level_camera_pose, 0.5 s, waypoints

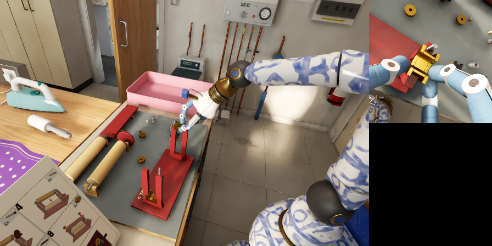R 36 434 581, -54 82 16, 27 -1 96, 16, tips 0 -35 146, 7 2 147, -6 2 147. Base. Camera 621, 5 60 80, 100 -8 0
R509608395446582516527499596016t500500500i500500500m500500500 B500500500

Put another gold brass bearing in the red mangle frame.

R509608395446582516527499596027t500493501i503503500m496503500
